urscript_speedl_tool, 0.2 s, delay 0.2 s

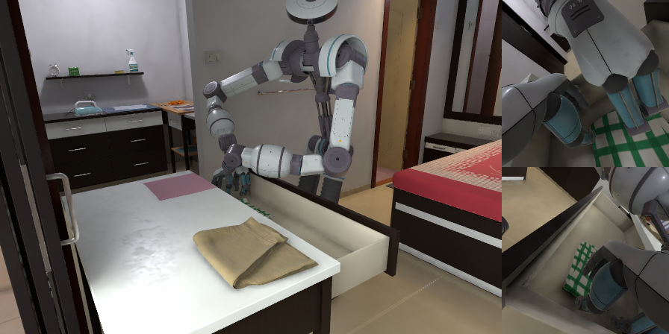R -74 640 1649, -9 99 -5, 52 0 -86, 49, tips 21 23 153, 30 93 154, 6 93 154. L -162 643 1589, -9 99 -8, 63 0 -78, 49, tips 21 -23 153, 30 -93 154, 6 -92 154. Base. Camera 1394, -1 30 95, 100 3 0

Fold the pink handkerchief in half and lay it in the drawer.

speedl(in_tool([-0.002, 0.006, -0.016, 0.00, 0.00, 0.00]), a=5) # right
rq_move(149) # right
set_thumb([0.000, 0.000, 0.000]) # right
set_index([0.000, 0.000, 0.000]) # right
set_middle([0.000, 0.000, 0.000]) # right
speedl(in_tool([-0.003, 0.008, -0.012, 0.00, 0.00, 0.00]), a=5) # left
rq_move(146) # left
set_thumb([0.000, 0.000, 0.000]) # left
set_index([0.000, 0.000, 0.000]) # left
set_middle([0.000, 0.000, 0.000]) # left
set_base([0.000, 0.000, 0.00])
